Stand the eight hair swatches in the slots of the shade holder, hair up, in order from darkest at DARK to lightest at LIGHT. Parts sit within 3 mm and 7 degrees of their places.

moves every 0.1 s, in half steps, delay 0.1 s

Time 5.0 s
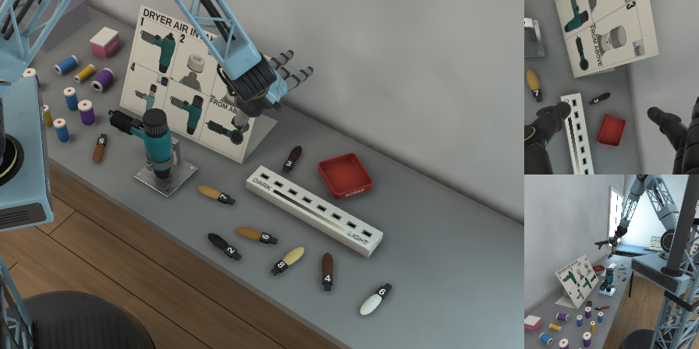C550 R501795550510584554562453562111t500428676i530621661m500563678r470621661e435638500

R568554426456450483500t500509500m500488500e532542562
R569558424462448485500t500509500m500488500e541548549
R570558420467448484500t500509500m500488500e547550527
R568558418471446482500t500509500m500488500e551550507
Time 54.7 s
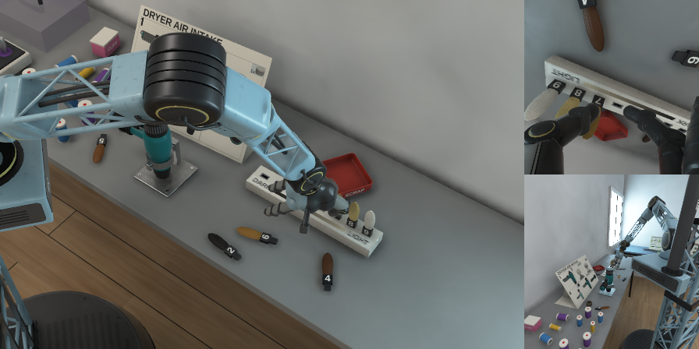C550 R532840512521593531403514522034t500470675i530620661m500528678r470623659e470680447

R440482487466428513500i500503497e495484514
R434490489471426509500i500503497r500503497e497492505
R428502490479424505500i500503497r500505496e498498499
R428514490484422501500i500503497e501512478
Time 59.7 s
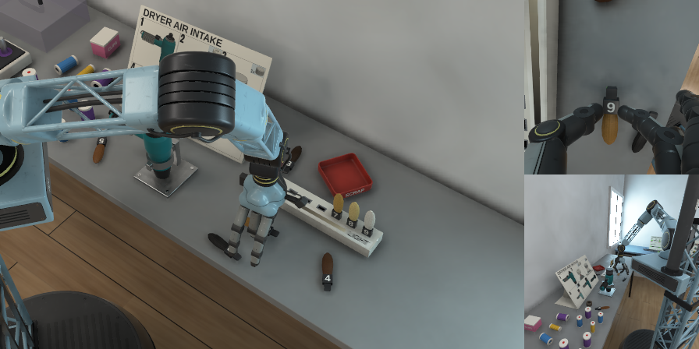C550 R501851508500600499449499414019t500476676i530600674m500519677r470600674e473688446

R511434525507578500500
R504452525517580500500
R495470524528578503500
R489486522536576504500
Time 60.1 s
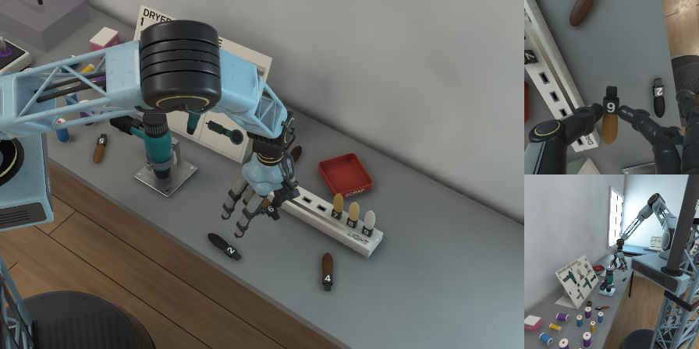C550 R503837513501600505412503452019t500476676i530600674m500519677r470600674e468676448

R484502523540574506500
R477518525540574506500
R477528525534564504500
R478530524522548504500
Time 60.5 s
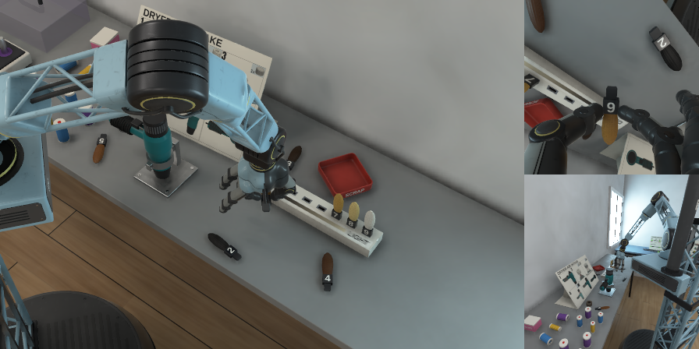C550 R500836518506596528400505505019t500476675i530600674m500519677r470600674e465673444

R480528520513536502500
R483528517510532503500e514494594
R483540520510538503500e521512591
R484554523510544503500e528532599
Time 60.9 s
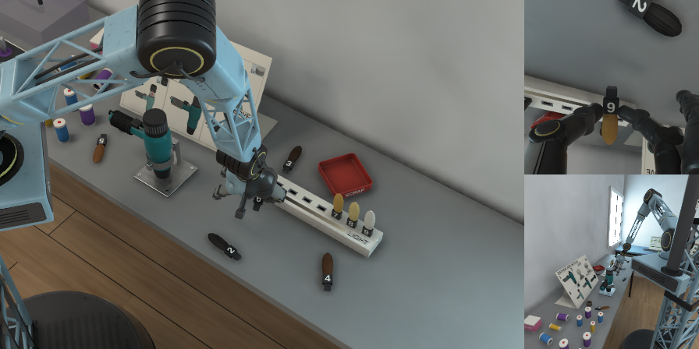C550 R496842523514592537406500535019t500476675i530600674m500519677r470600674e467670462

R486554522507536500500e525536592
R491542516503520500500e518530564
R497522505500508500500e510518534
R500508500500502500500e504506515
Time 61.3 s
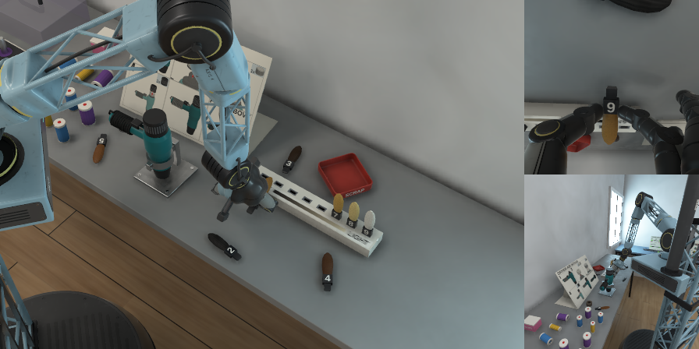C550 R494852527522590538418496556019t500476675i530600674m500519677r470600674e472677477

hold
hold
hold
R499512502
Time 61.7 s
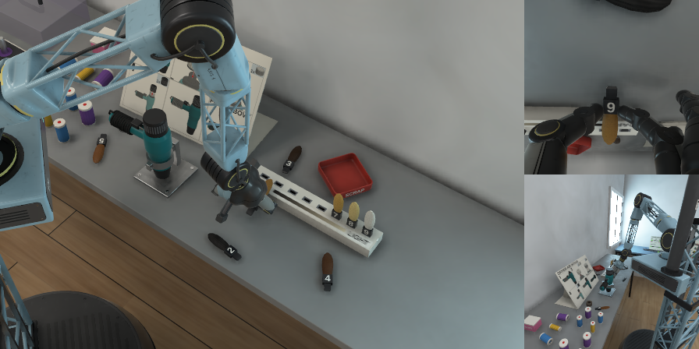C550 R494853527522590538418496557019t500476675i530600674m500519677r470600674e473677479

R497522505
R497524505501500498500
R498518503
R500514503
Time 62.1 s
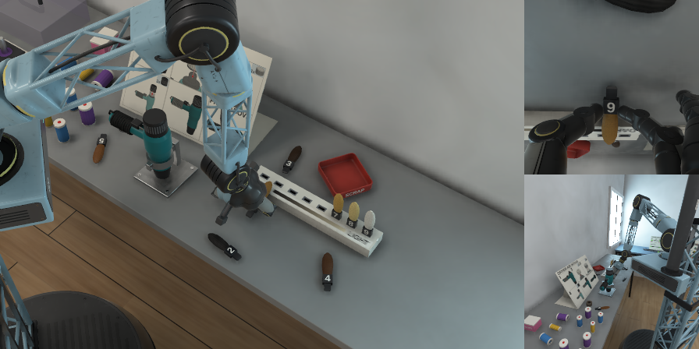C550 R494856528522590538418496557019t500476675i530600674m500519677r470600674e474680481

R502512504497500500500
R506506509486500510500
R509502511473500520500
R512500518463500528500
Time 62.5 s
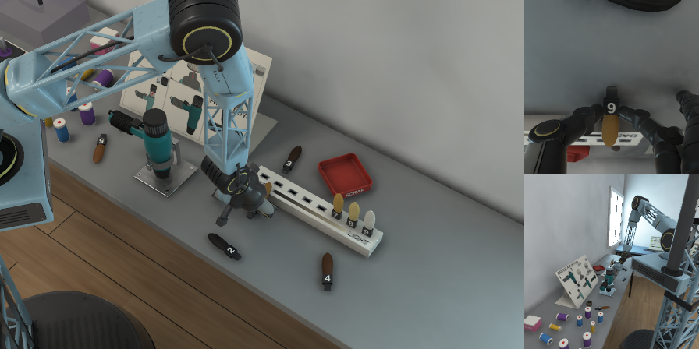C550 R494858528521591536418496557019t500477675i530600674m500520677r470600674e474681485

R514498518456500530500
R513496519455498532500e486502588
R512496518455498532500e492520587
R512498518455500532500
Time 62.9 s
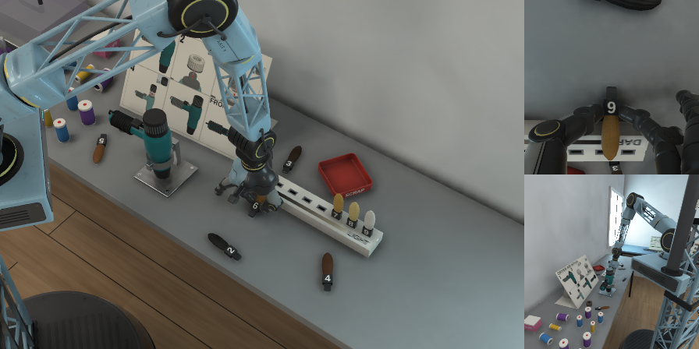C550 R496859531502600510418496558019t500477675i530600674m500520678r470600674e472679499

R512498518453500531500
R510500517452498532500
R510500517454498533500
R510502514456500530500
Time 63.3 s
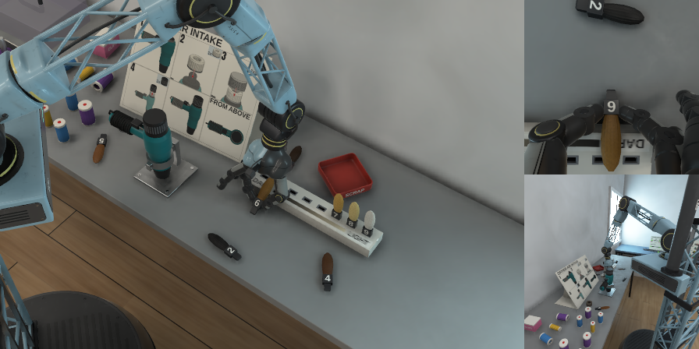C550 R498858533477594476419496558019t500477675i530600674m500520678r470600674e472693519

R508502513463500525500
R504502508477500515500
R500498503490500507500
R496494495
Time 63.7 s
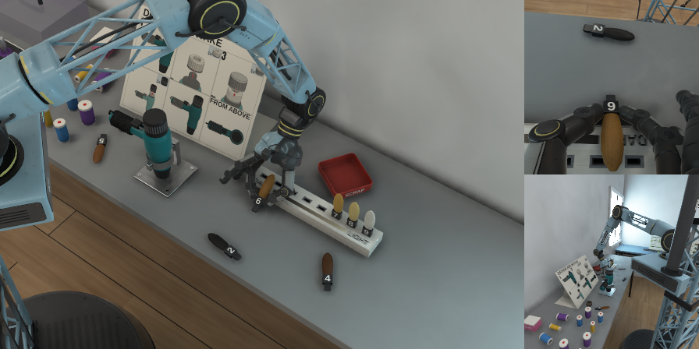C550 R499858535465584458420496559020t500477675i530600674m500520678r470600674e473704526

R496488492t500504499i500501499m500494499r500501500
R497482488501498498500i500502499r500502499
R502476487506500495500i500503499r500502499
R513466482517500487500r500502499
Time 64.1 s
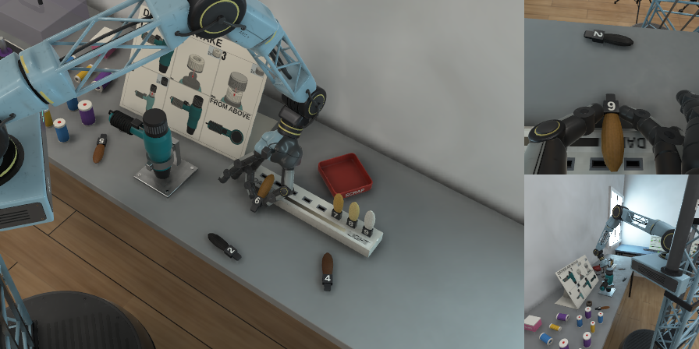C550 R498856534464583457419496559020t500477675i530600673m500520678r470601673e473702526

R528458478528502481500m500493498r500501500
R543452474537500472500i500499500
R551454473542500469500r500498501
R562456475544500463500i500499500
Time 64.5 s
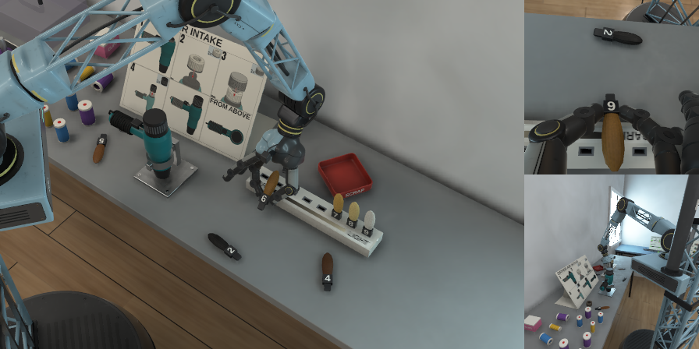C550 R505848530478594475419497558020t500477675i530602673m500520678r470603673e470682509

R571462477546502459500i500499501
R576474480547500458500
R576484483547500458500
R577498489543500457500
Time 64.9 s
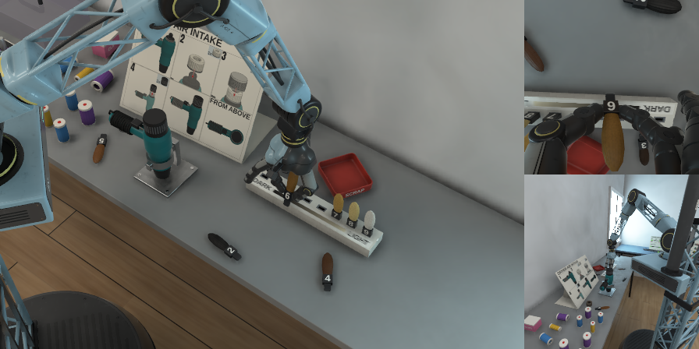C550 R518842527502600502419500558020t500477675i530601673m500520678r470600674e469673493

R572508492539500456500
R553518501529500467500
R534520504517500480500
R514514505507500490500
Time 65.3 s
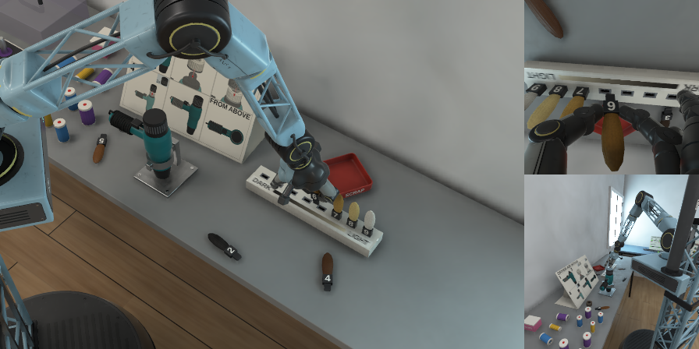C550 R533843526529592528420508559020t500477675i530601674m500520678r470600674e472677476

R503506502503500495500
hold
hold
hold
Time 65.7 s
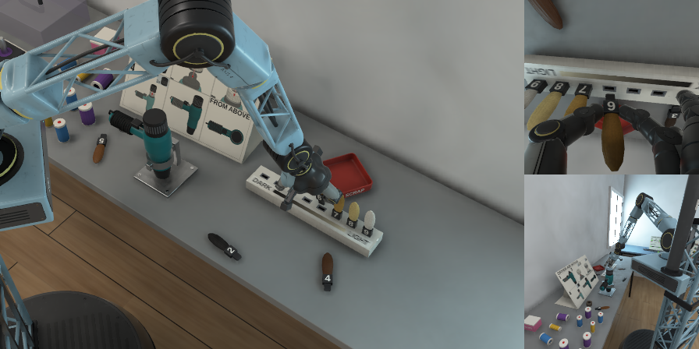C550 R534844526532590530420509559020t500477675i530601674m500520678r470600674e472677475

hold
Rt500505499i500500499m500491497
R498504499505502503500t500509497m500486494
R500508497510504507500t500511496i500499500m500483493r500498501
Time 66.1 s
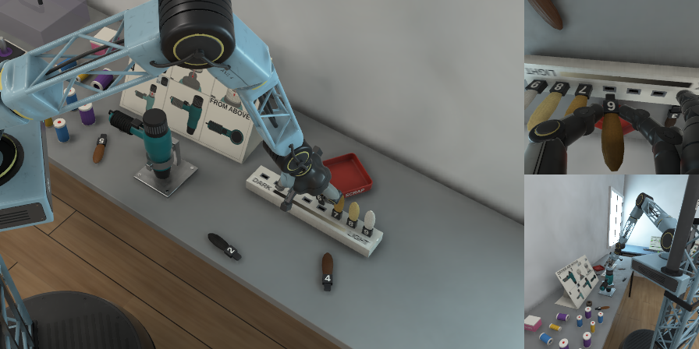C550 R534844526532590530420509559019t500477675i530600674m500520678r470600674e472677475

R501510491510504507500i500497502m500482493r500496502
R504508491508500503500t500511496i500496502
R503506495506500502500i500496502m500483494r500496502
R503508495505500503500i500497501
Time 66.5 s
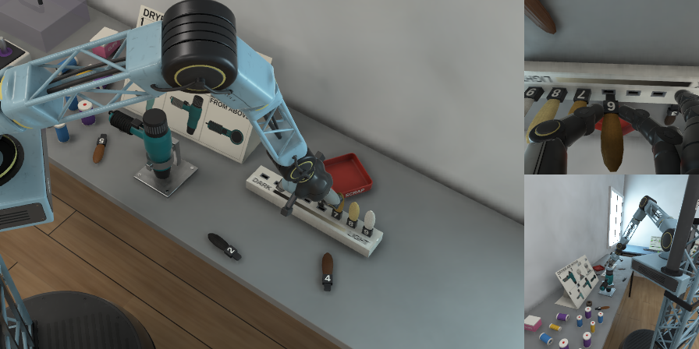C550 R534846525529589534421502561018t500477675i530597675m500519678r470597675e474682465

R502508497505500503500
R504510498
R503510500501500506500
R503512500499500509500
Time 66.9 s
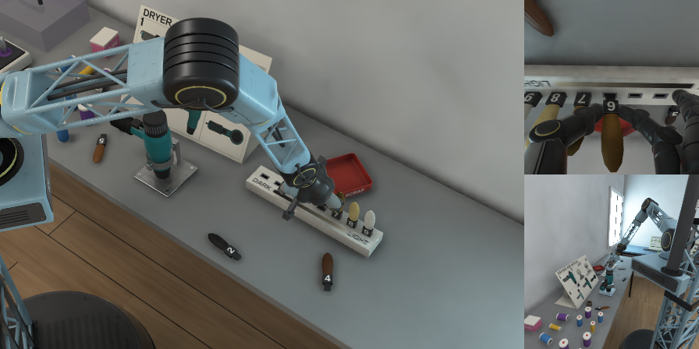C550 R535848525527589536421499561018t500477675i530595676m500519678r470596676e475685459

R504512501499500512500
R503512502496500512500
R504512501496500512500
R500500500501500498500
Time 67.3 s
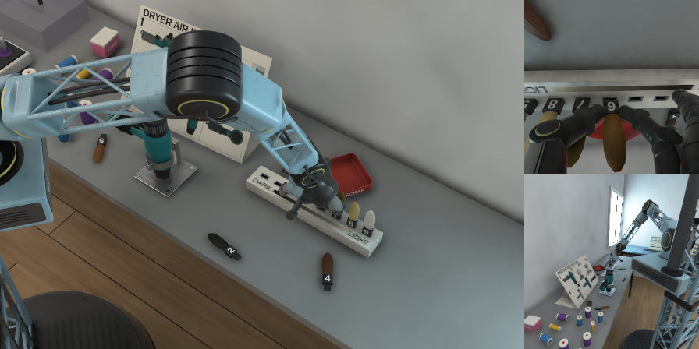C550 R535849525521592535421494561018t500478675i530595676m500519678r470596676e476689456

hold
Ri500499500m500481492r500499500
R499500502
hold
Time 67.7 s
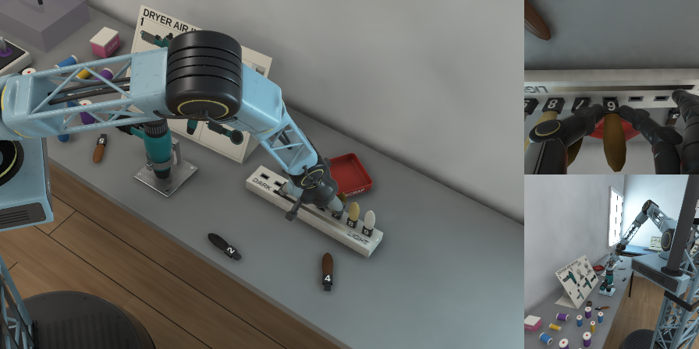C550 R535849525522591536421495561018t500478675i530594676m500519678r470595676e476689456

hold
Rt500507498m500487495
Rt500502500m500496499
Rt500499500m500501500
hold
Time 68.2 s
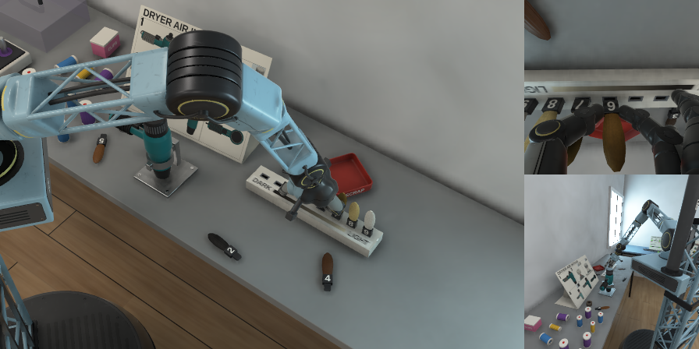C550 R535849525522591536421495561019t500477675i530594676m500520678r470594676e476689456

Rt500499500m500501500
Rt500499500
Rt500497500i500502499m500501500r500502499
Rm500501499
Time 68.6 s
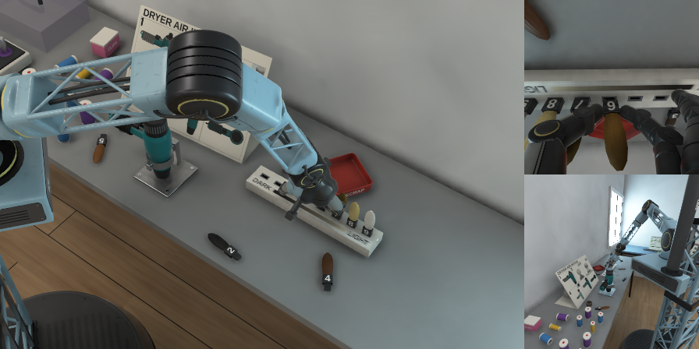C550 R535849525522591536421495561022t500476675i530594676m500522679r470595676e476689456

Rt500497500m500501499
Rt500497500
hold
R498500499t500497500
R494500498
R492500494t500497501
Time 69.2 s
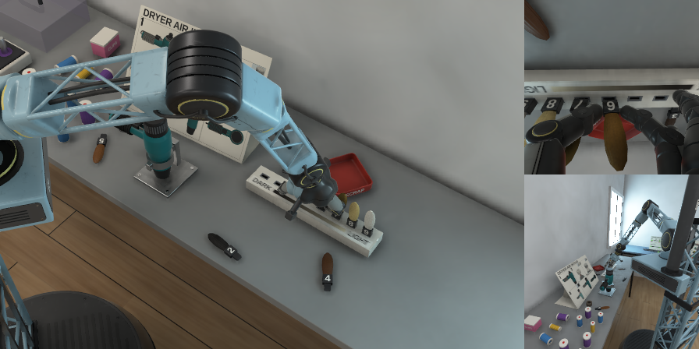C550 R535849525522591536421495561024t500475674i530596675m500523678r470596675e476689456

R490498490
R490492486
R490484486t500499501i500529482m500498500r500529482
R489474487t500503501
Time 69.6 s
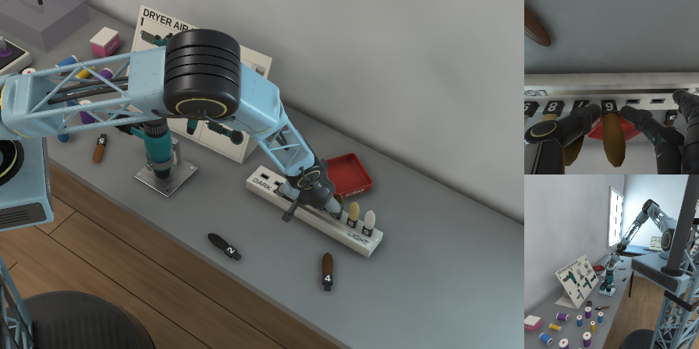C550 R533849523522591536421495562027t500472675i530596675m500523678r470596675e475687455

R487462493
R480436500499504502500t500504500
R466414513499512504500t500501500m500497500r500502498
R454402533499520509500t500505498i500499501m500491497r500497502
